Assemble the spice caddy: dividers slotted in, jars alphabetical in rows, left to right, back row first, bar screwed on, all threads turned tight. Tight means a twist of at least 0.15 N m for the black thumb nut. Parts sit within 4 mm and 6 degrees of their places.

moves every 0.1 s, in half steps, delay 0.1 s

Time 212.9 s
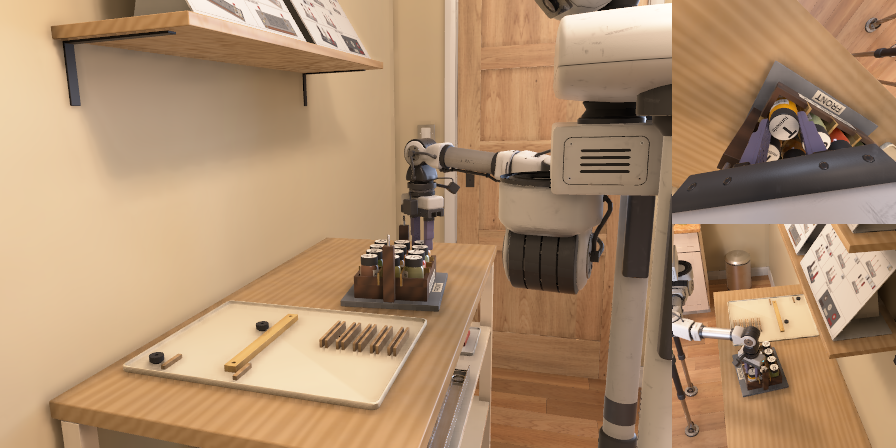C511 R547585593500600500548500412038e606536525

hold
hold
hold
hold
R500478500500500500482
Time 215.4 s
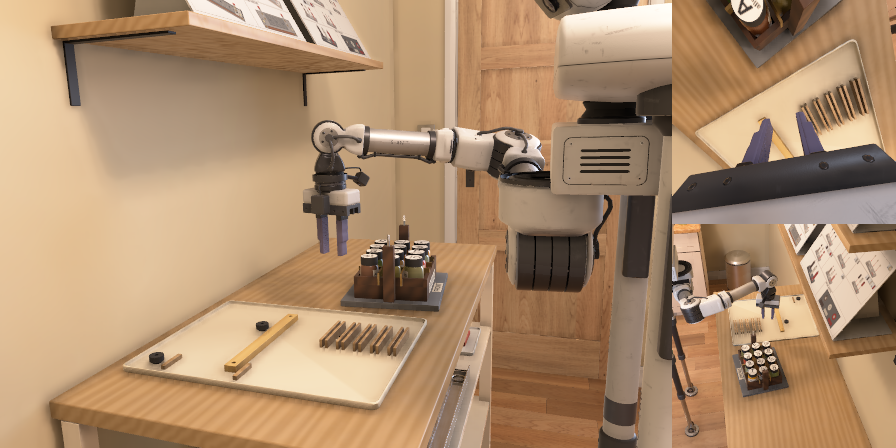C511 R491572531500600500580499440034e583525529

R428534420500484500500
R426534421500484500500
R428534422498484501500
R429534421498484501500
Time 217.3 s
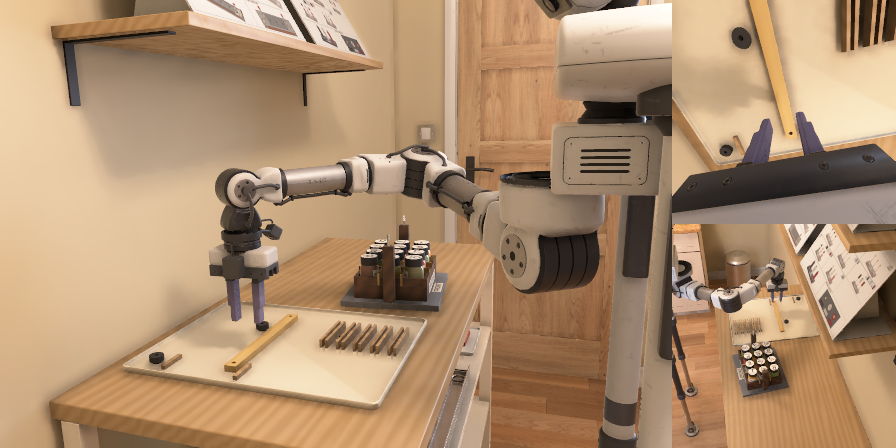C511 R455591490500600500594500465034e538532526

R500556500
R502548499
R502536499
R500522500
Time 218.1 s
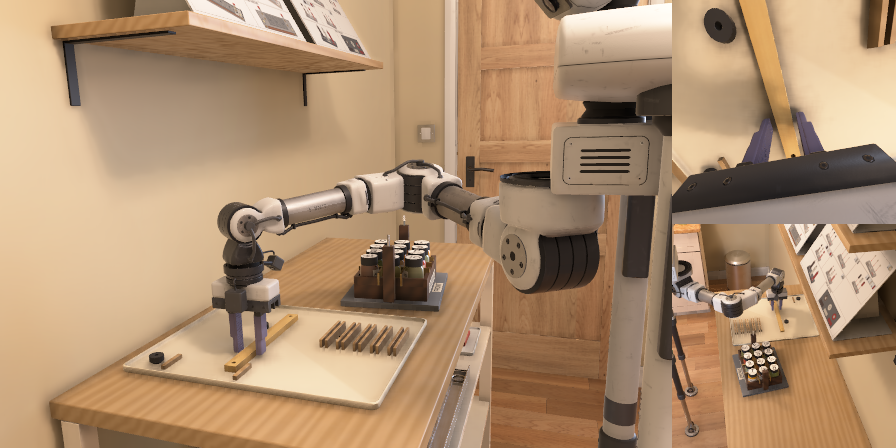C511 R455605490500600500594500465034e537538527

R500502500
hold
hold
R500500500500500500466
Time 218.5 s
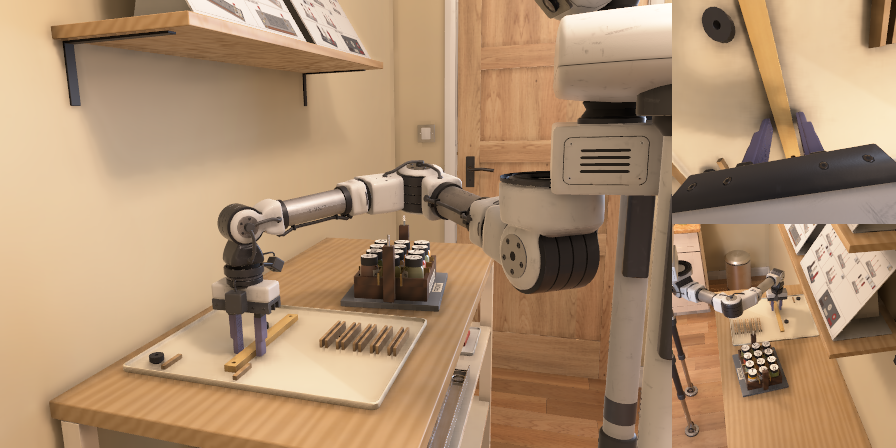C511 R455605490500600500594500465034e537538527

hold
hold
hold
hold
hold
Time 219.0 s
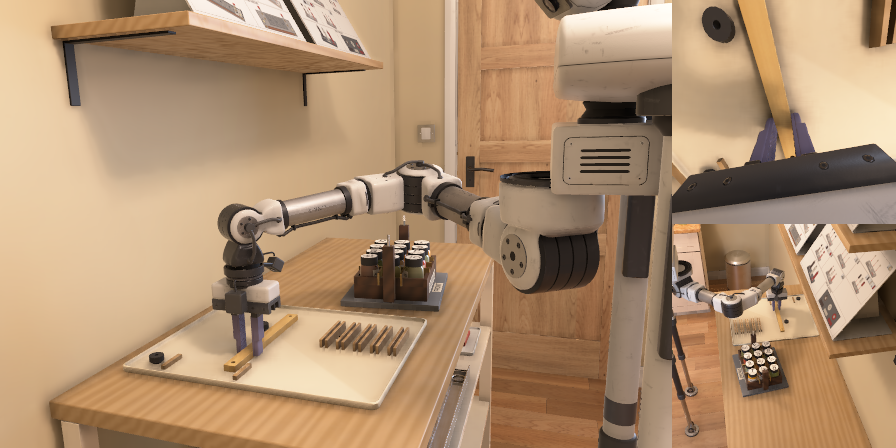C511 R455605490500600500594500465021e537538527

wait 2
R500476500
R504450502
R512432511
R525428524
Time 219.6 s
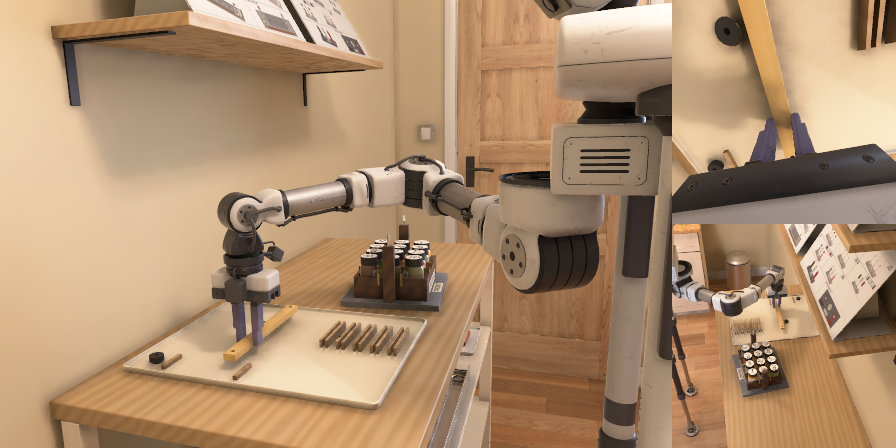C511 R455599490500600500594500465021e538536527

R547436544500498500500
R565450563
R573460569500498500500
R574462571
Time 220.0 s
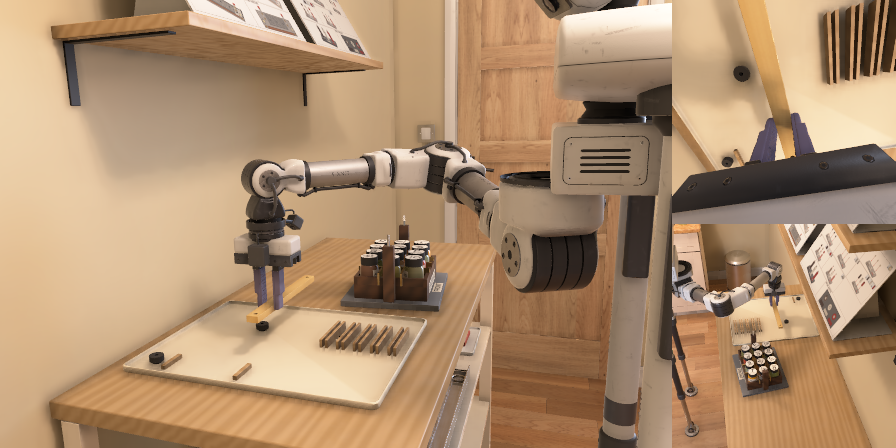C511 R466586501499600500594501466021e550530529

R576464569500496497500
R576464572
R576464572
R576464572500498500500
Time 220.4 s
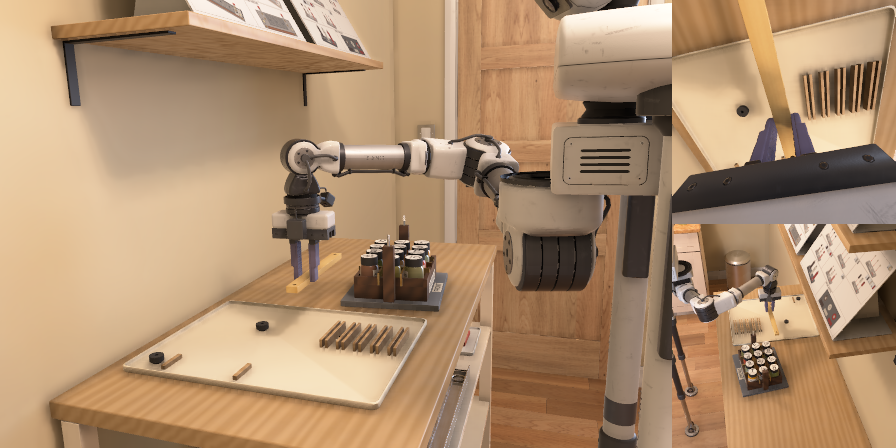C511 R482578516500600500595500468021e569528531

R574462571500496500500
R574464571
R574464571502498499500
R574462571502498499500
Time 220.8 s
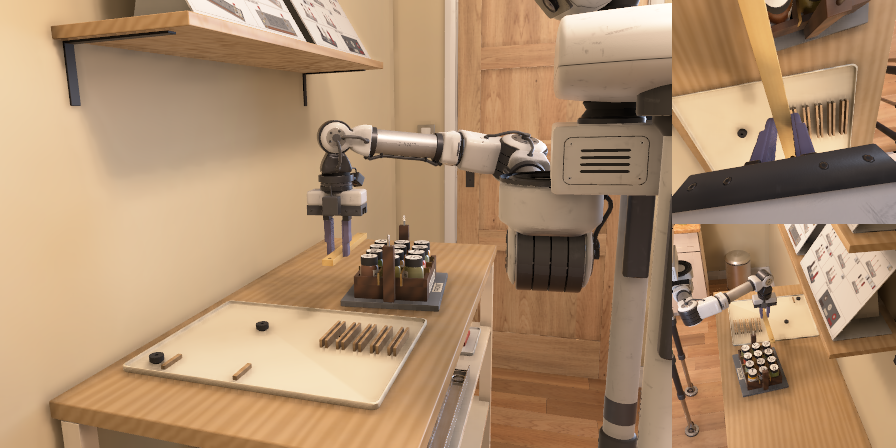C511 R498571531500600500595500470021e585527529

R574462571
R574464574500498500500e553480476
R577470574500496500500e551468471
R576474572e544476474
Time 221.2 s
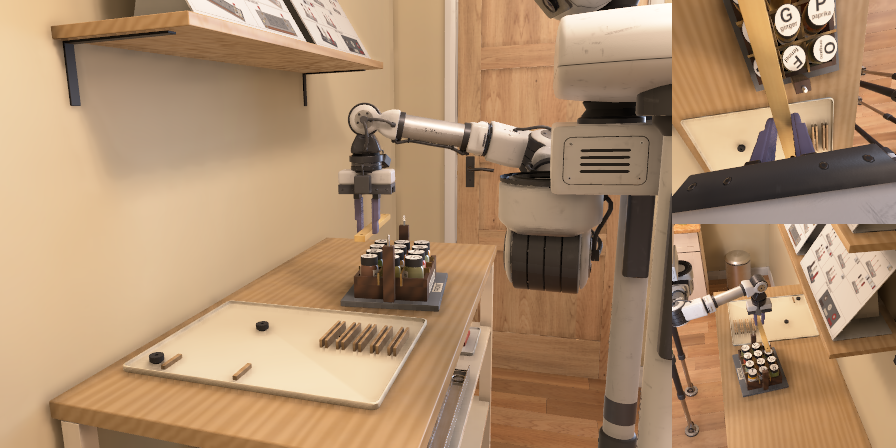C511 R514563547500600500596500471021e598525525

R573484569502498499500
R567496564502498499500
R548512546
R527524527
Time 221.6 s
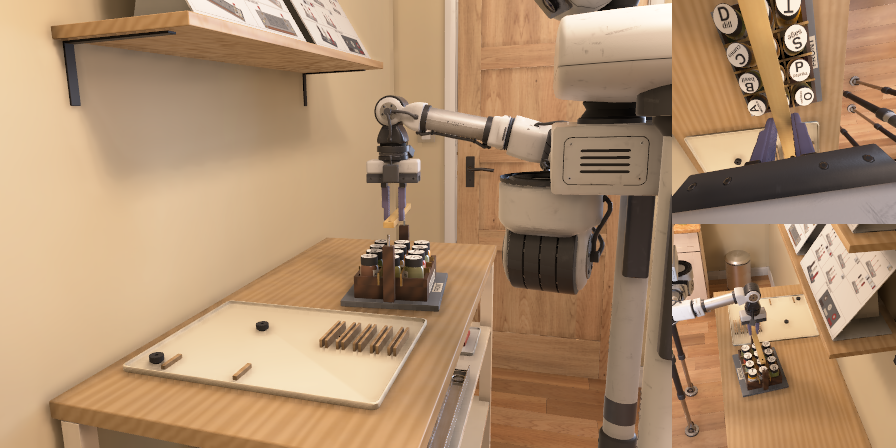C511 R528560561500600500596500473021e606523521

R512518511
R503508503
R500500500
hold
hold
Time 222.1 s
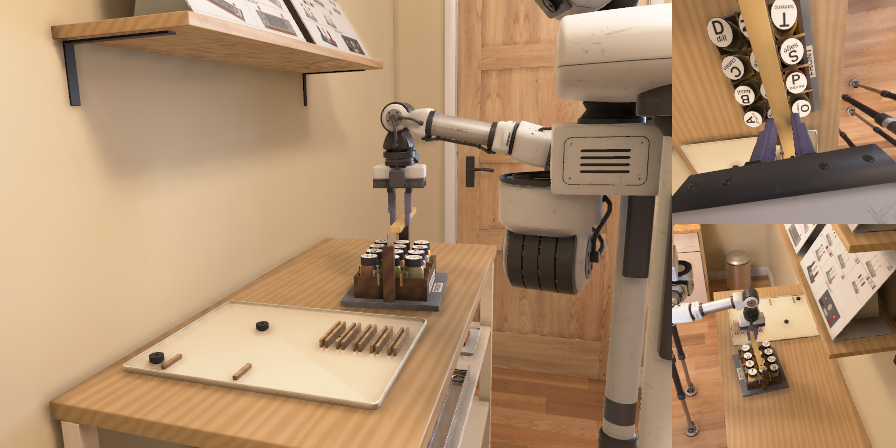C511 R531563563500600500596500473021e608525521

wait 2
R497500500
R493500501
R490502503
R488502505
R488502502
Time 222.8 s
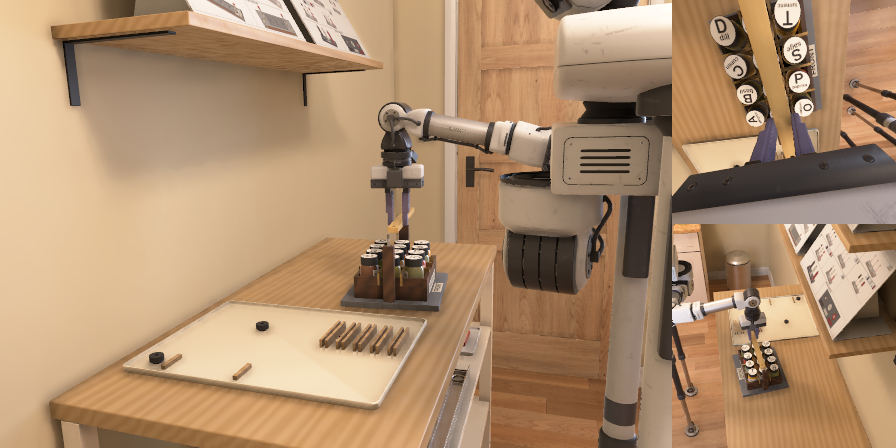C511 R529564563500600500596500473021e607525521

R488500502
R488502502
R491506502
R496508501
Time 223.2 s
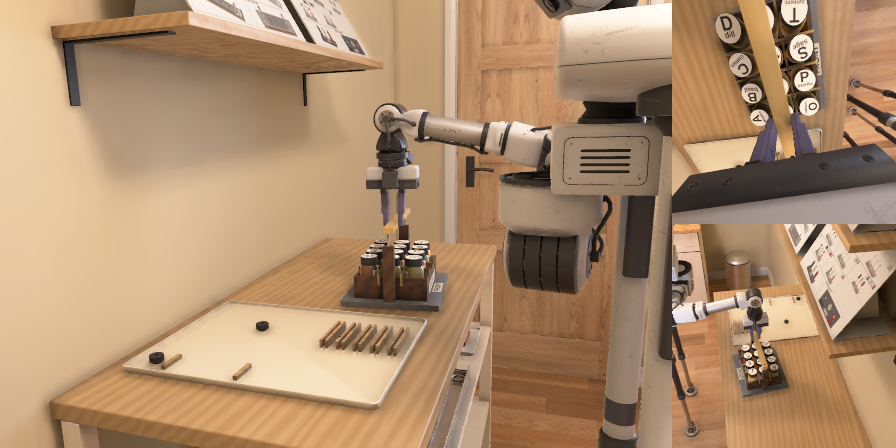C511 R527564564500600500596500473021e605525522

R498508501
R498508501
R498508501
R502508499
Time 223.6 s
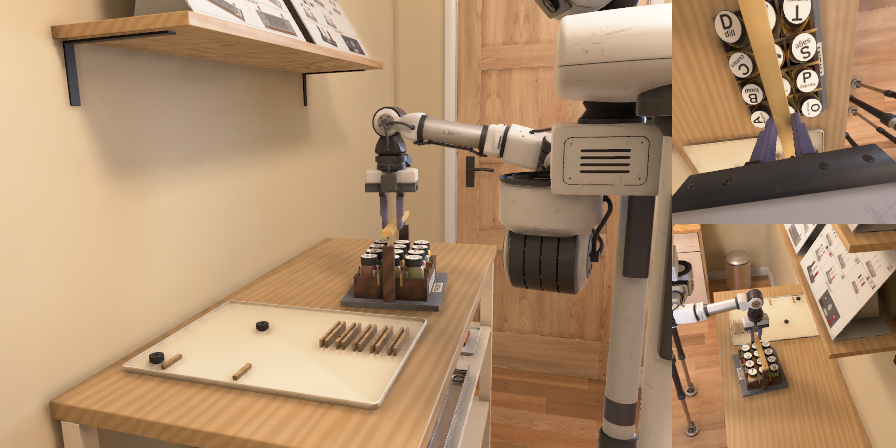C511 R526566564500600500596500473021e605526523

R503510497
R502510499
R500508500
R498506501
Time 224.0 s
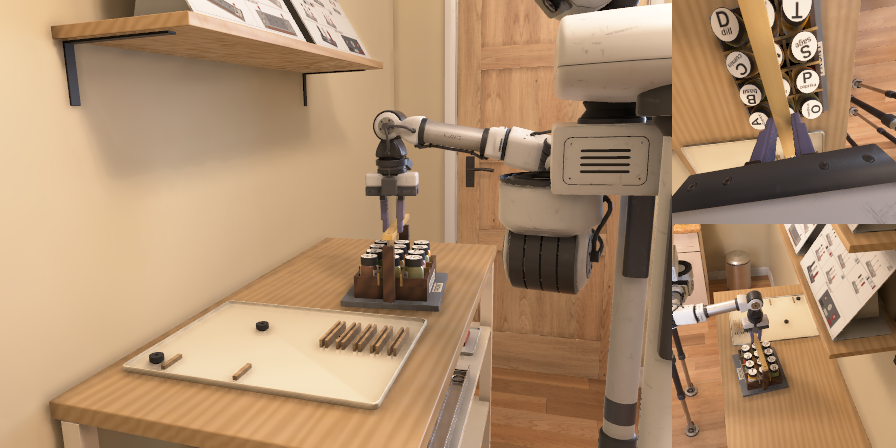C511 R527568564500600500596500473021e606527523

R498506501
R498506501
hold
R502504499
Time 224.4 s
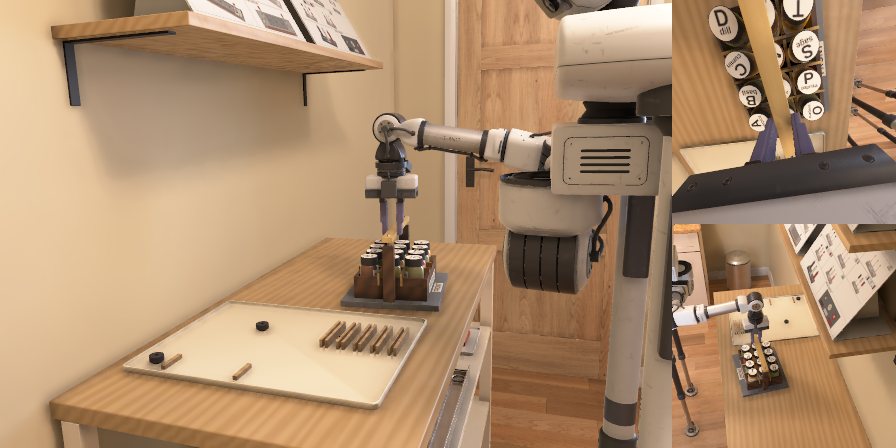C511 R526569564500600500596500473021e605528523

R504506499501500502500
R503506500
R498506501
R498510501
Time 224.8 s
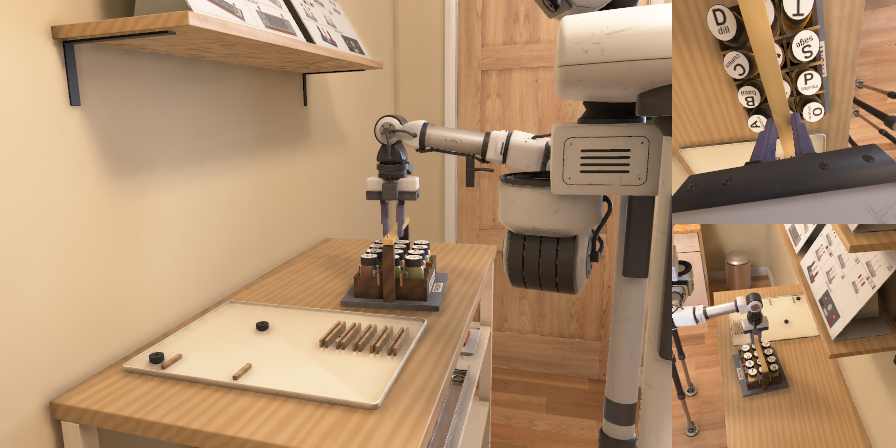C511 R527570564499600501596501474021e606529523

R497510500
hold
hold
R500502500498500501513
hold
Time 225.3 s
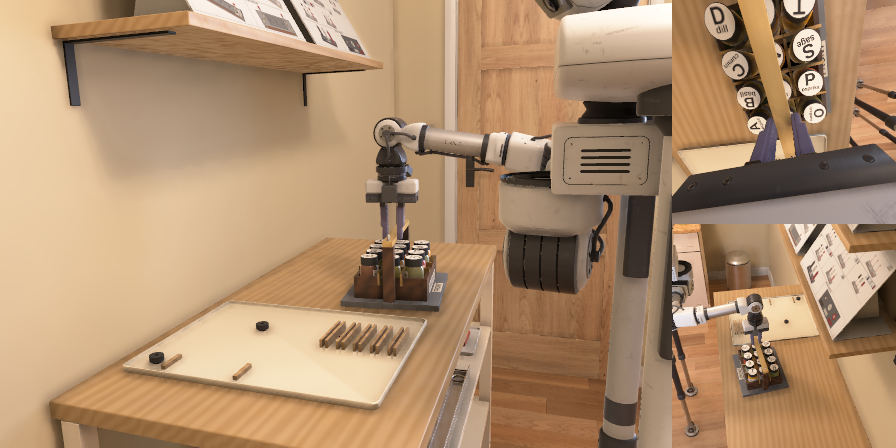C511 R527572564500600501596500473021e606529523

hold
hold
hold
hold
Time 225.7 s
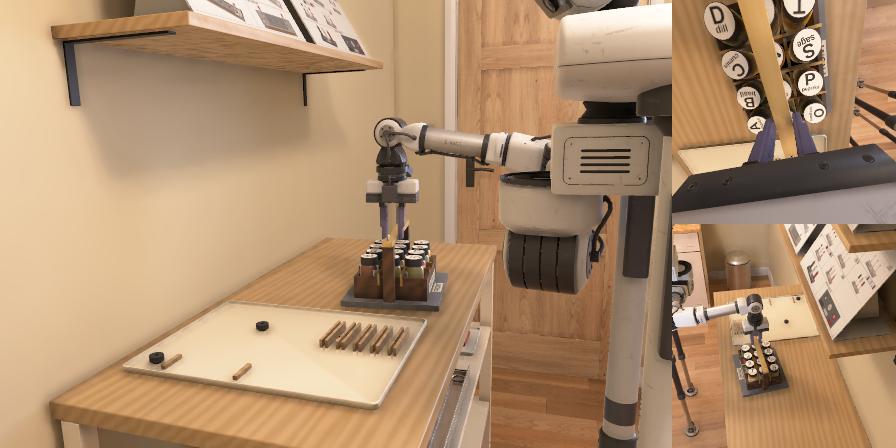C511 R526572564499600500596501473032e606529523

hold
hold
R499478498
R495458497
R479448487
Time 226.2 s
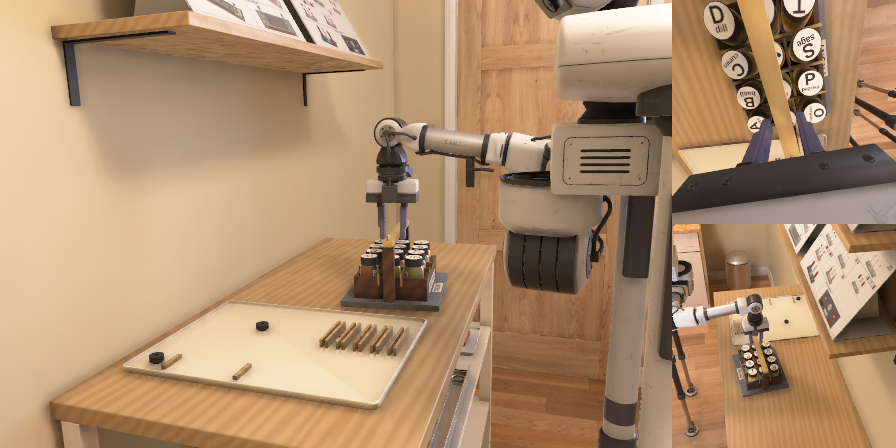C511 R526570564499600500596501473034e606529523

R460454474
R436474460
R419496450500502497500
R414520447
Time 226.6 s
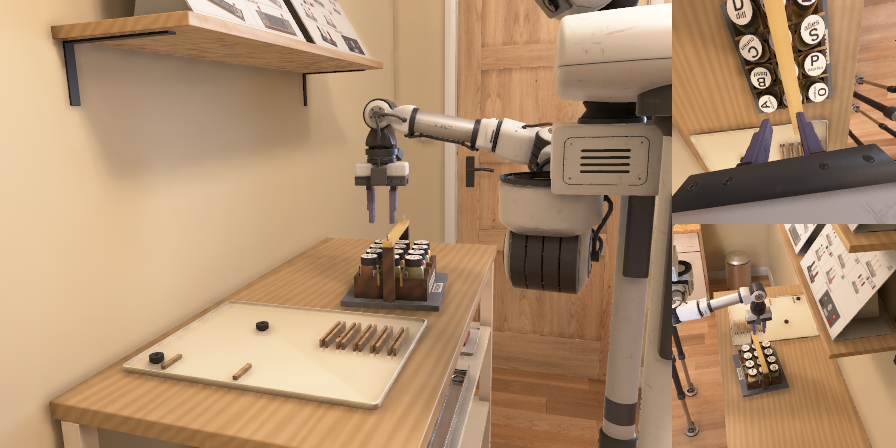C511 R518561559499600500596501473034e600524524

R414534447
R417540450
R418542448
R418542448500502503500
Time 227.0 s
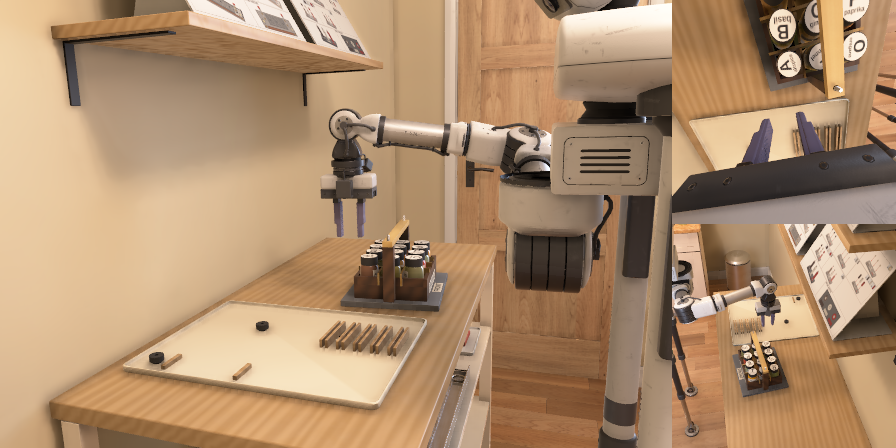C511 R500567547500600500596500472034e587524528

R417542450
R417542450500502500500
R418542448
R418542448
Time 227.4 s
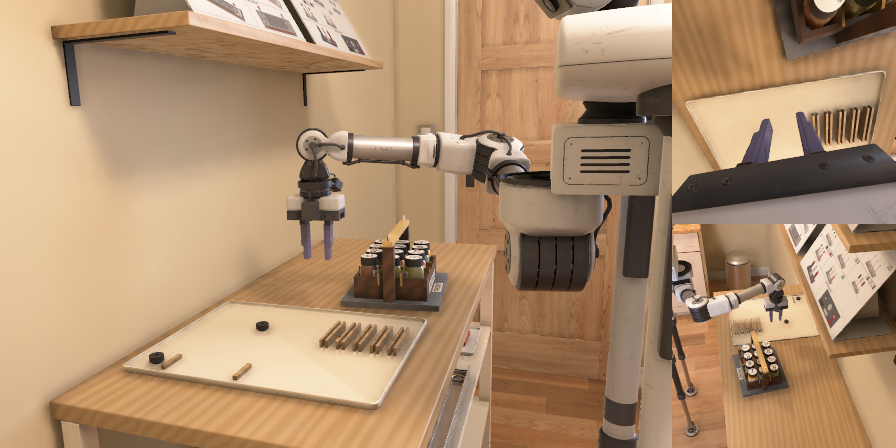C511 R483576536500600500596500471034e573527531

R418540448
R419540450500502500500
R425538453
R442530465
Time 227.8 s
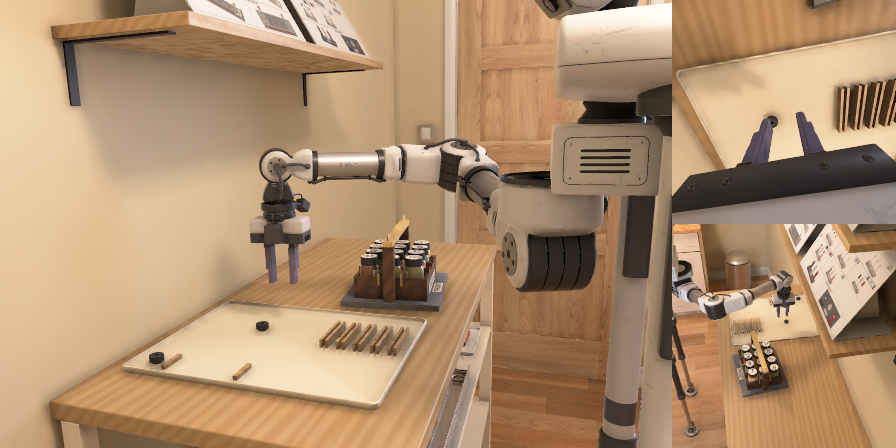C511 R465585525501600500596499470034e556530530

R462520477
R480508488
hold
R500500500
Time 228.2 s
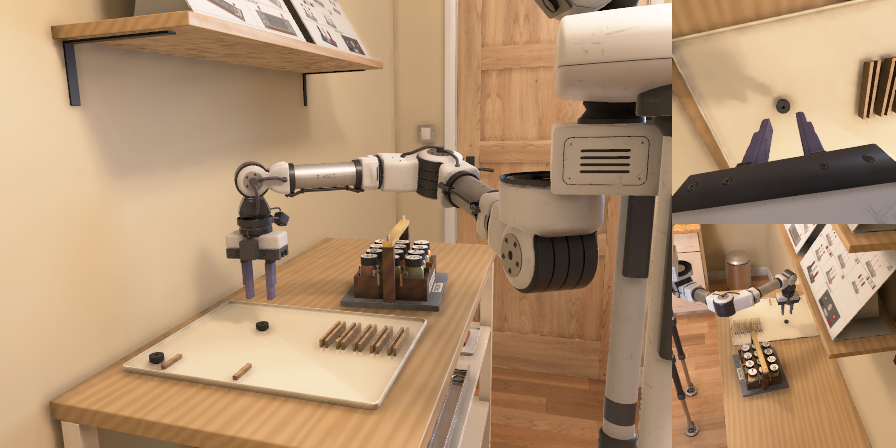C511 R456590520501600500595499470034e546532529

hold
hold
hold
hold
R501516502
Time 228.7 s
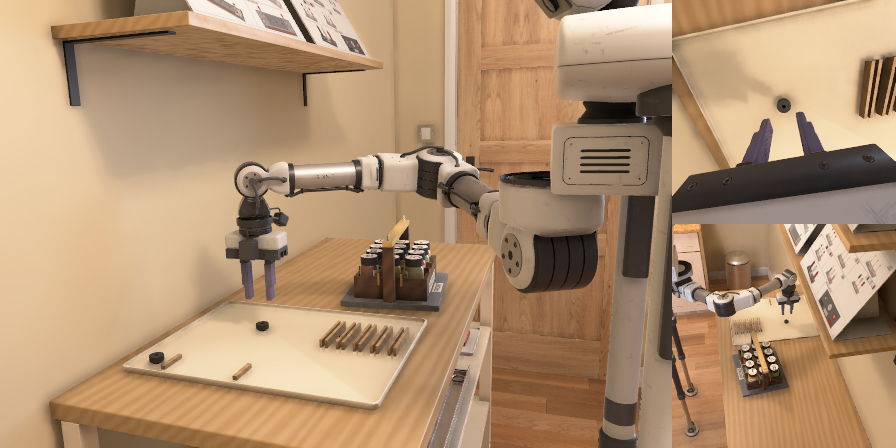C511 R456590520500600500595500470034e546532529

R501534502
R501550502
R501556502
R500548500
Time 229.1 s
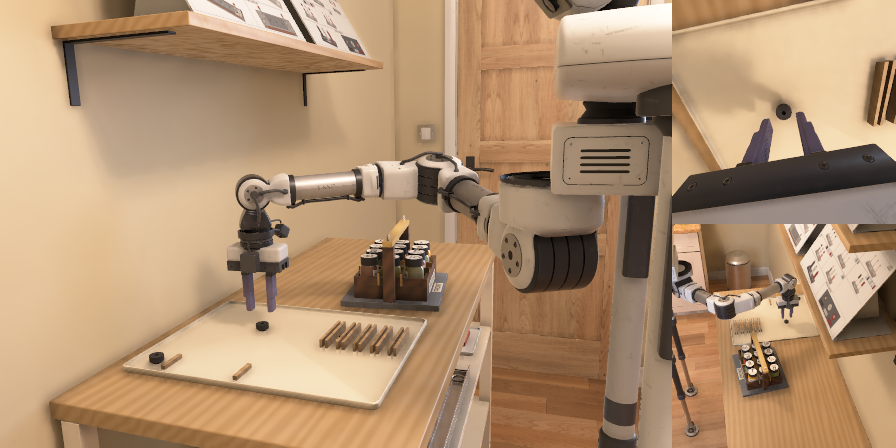C511 R457597520500600500595500470034e546535530

R500534500
R499520498
R500512500
R501508502
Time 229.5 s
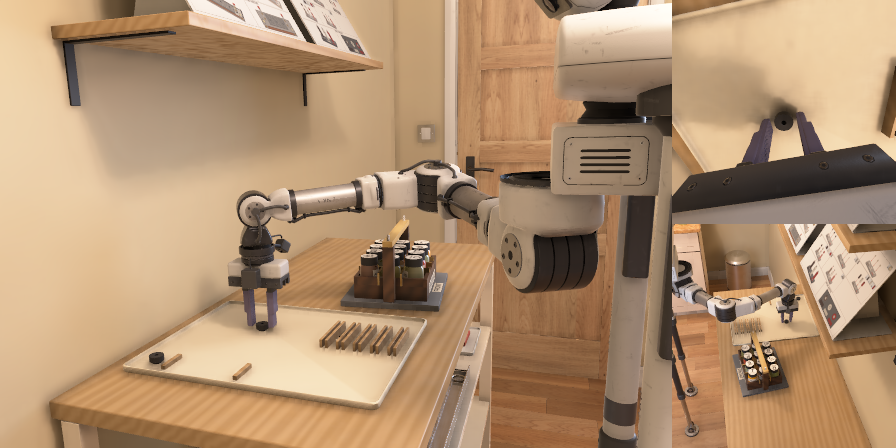C511 R457604520500600500595500470034e546539530

hold
R500502500
hold
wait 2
R500500500498502501466
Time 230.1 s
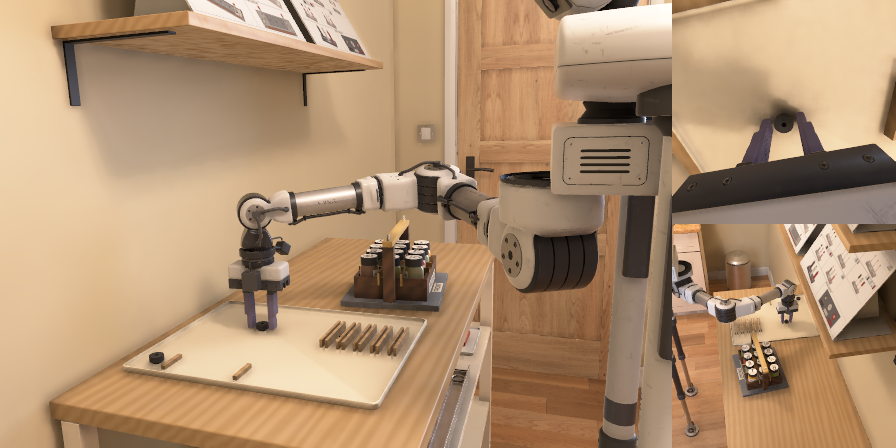C511 R457605520500600500595500470034e546539530

hold
R500500500500500500500
hold
hold
